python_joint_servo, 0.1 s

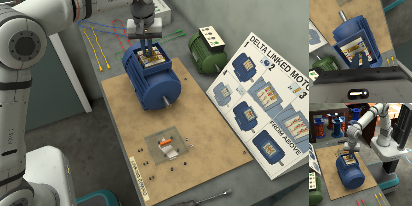R joints -30 29 76 0 74 143, 575 300 241, 1 1 -100, -92 38 0, 9. Torso joints 402. Base. Camera 374 -309 754, 21 59 -78, 92 -39 -5
arm.servo_j([-0.525, 0.505, 1.328, 0.006, 1.299, 2.489])
arm.gripper.move(0.009)
torso.move(0.402)
base.move(0.000, 0.000, 0.000)

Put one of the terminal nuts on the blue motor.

arm.servo_j([-0.523, 0.508, 1.324, 0.005, 1.304, 2.867])
arm.gripper.move(0.000)
